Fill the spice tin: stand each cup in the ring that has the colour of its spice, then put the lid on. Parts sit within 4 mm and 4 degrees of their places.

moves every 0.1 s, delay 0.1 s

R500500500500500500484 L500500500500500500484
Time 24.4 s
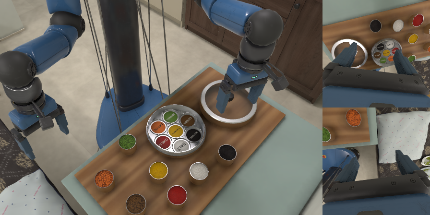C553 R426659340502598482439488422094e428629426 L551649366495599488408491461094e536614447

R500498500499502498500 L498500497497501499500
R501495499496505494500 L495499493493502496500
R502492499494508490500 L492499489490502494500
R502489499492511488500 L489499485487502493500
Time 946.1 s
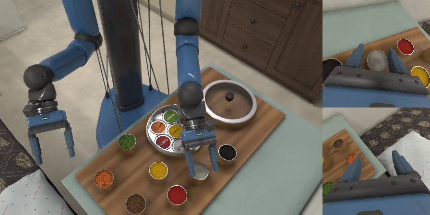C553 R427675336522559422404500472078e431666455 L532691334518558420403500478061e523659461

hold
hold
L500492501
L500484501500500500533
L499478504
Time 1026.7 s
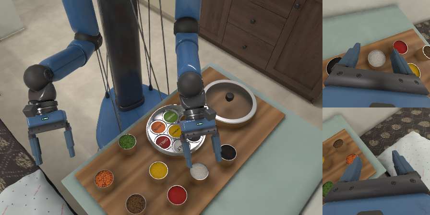C553 R427675336522559422404500472078e431666455 L531683338518558421402500478078e523660464

L501513495
L502514494
L501512494
L500509495
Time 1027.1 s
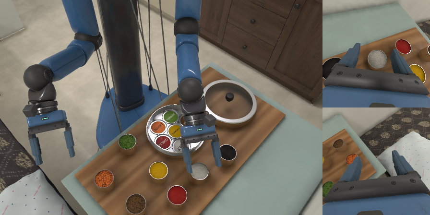C553 R427675336522559422404500472078e431666455 L532689336518558421402501478078e523659463

L500506497499500501467
L501503499
L501502500500500500500
hold
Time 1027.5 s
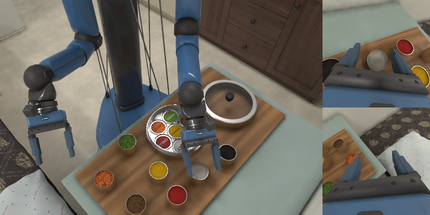C553 R427675336522559422404500472078e431666455 L532691335518558420402500478078e523659461

hold
hold
hold
hold
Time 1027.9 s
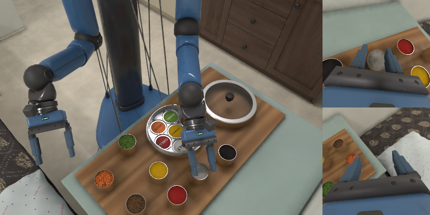C553 R427675336522559422404500472078e431666455 L532691335518558420402500478045e523659461

hold
L500492500
L499484501500500500533
L499478504
L498478508
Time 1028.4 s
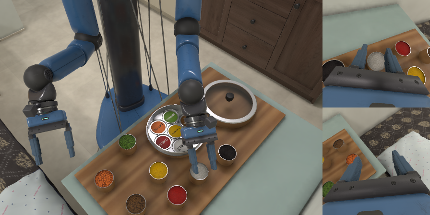C553 R427675336522559422404500472078e431666455 L532687335518558420402500478045e523659461

L498489508
L499501506
L500504503
L500502501
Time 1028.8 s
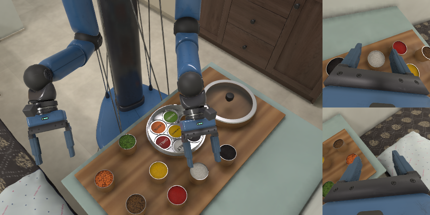C553 R427675336522559422404500472078e431666455 L531683338518558420402500478078e523660464

hold
hold
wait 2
L501506497
L501513494
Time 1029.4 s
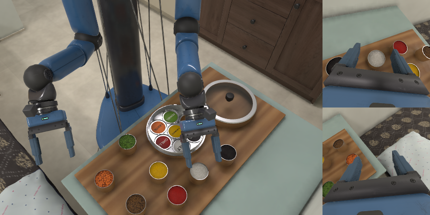C553 R427675336522559422404500472078e431666455 L531683338518558420402500478078e523660464

L502514494
L501512495
L501509496
L500505497500500500467
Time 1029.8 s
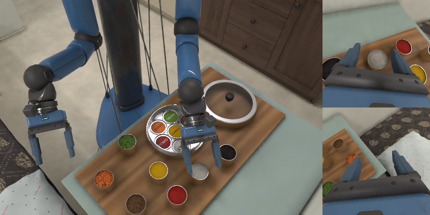C553 R427675336522559422404500472078e431666455 L532689336518558420403500478078e523659462

L500503498
L500502499
hold
hold
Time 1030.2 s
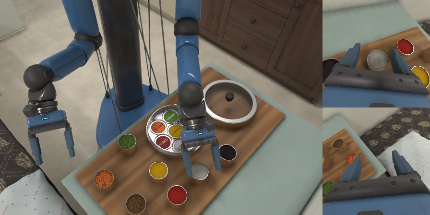C553 R427675336522559422404500472078e431666455 L532691334518558420403500478071e523659461

hold
hold
hold
hold
L500492500
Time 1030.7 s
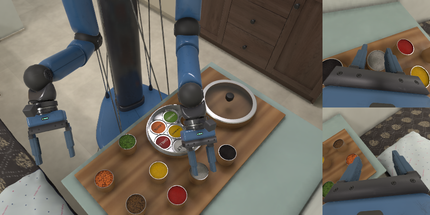C553 R427675336522559422404500472078e431666455 L532691334518558420403500478045e523659461

L500484501500500500533
L499479505
L498479508
L498489508
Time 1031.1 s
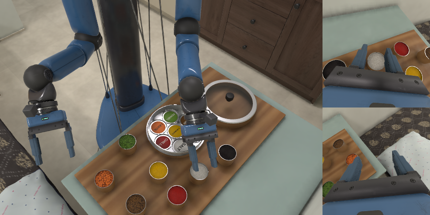C553 R427675336522559422404500472078e431666455 L532684336518558420402500478045e523659462

L499501506
hold
L500502501
hold
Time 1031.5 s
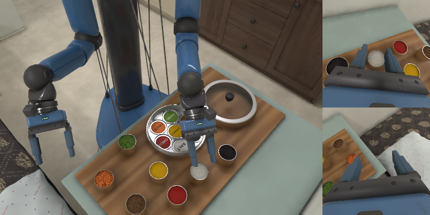C553 R427675336522559422404500472078e431666455 L531683338518558420402500478045e523660464

hold
hold
hold
hold
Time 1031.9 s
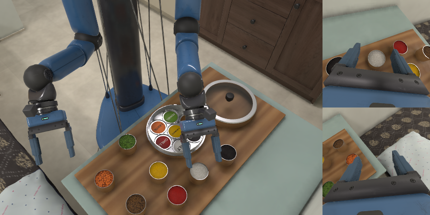C553 R427675336522559422404500472078e431666455 L531683338518558420403500478078e523660464

L500506497
L501512494
L502513493
L501512494
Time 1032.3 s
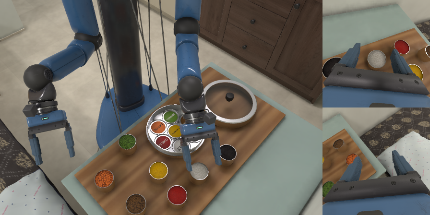C553 R427675336522559422404500472078e431666455 L532687336518558420403500478078e523659463

L500509496
L500506498500500500467
L501504499
L501502499
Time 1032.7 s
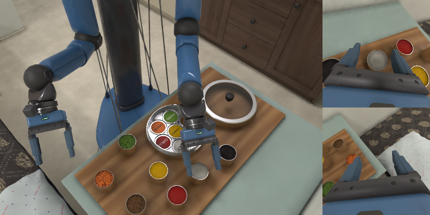C553 R427675336522559422404500472078e431666455 L532691335518558420403500478078e523659461

hold
hold
hold
hold
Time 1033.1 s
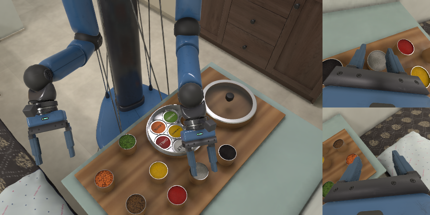C553 R427675336522559422404500472078e431666455 L532691334518558420403500478045e523659461

hold
hold
L499492500
L499484501500500500533
L499478505
